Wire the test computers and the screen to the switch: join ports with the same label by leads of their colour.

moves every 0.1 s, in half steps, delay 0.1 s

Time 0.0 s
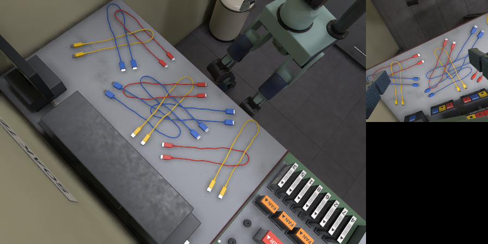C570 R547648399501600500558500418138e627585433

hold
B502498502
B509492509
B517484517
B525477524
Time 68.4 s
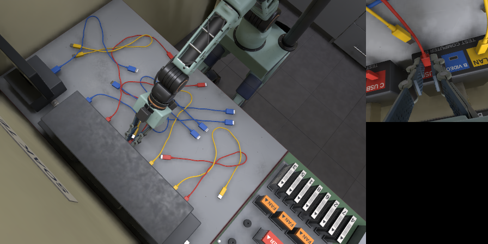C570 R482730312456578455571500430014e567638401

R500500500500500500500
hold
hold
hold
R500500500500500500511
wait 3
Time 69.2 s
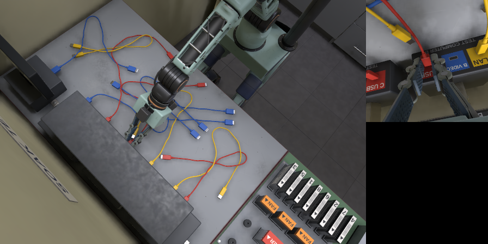C570 R482730312456578455571500430020e568638401

R502498501
R503492502
R508482510500496500500
R515472524501490498500
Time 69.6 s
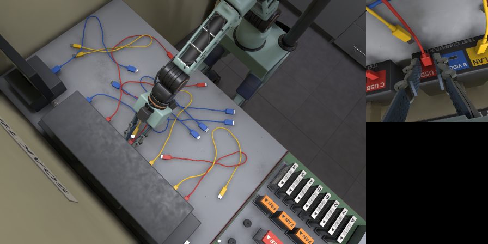C570 R482729313456578455571500430026e568637402

R517464540504480498497
R513462552507466497500
R508468553508458496500
R503482543506460494500
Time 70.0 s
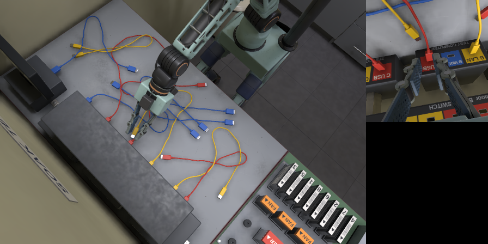C570 R486722320464579451581501441023e567633413

R500496522505468496500
R496508507502482497500
R497510498500494500500
R499508497500498500500
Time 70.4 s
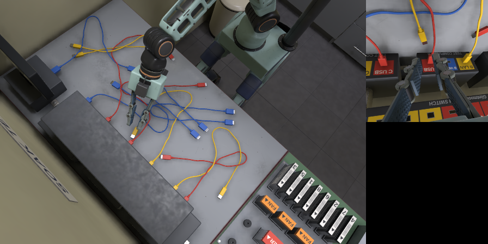C570 R486721326478582447592500462023e561634421

R501502498
hold
hold
R496514502500502500497
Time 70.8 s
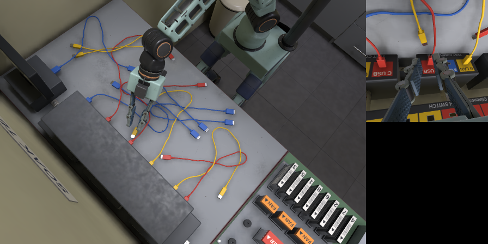C570 R486721326478582447593500462023e560635421

R492528504500504500497
R496542502
R500546500500502500500
R504542498500502500500
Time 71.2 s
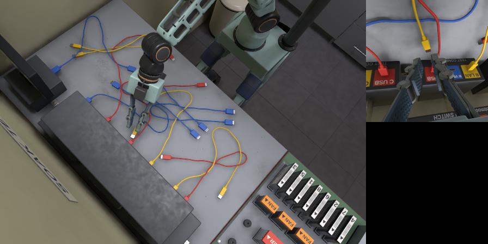C570 R485730326478582447592500460020e558636420

R507528497
R506516499
R503512499
R500514500
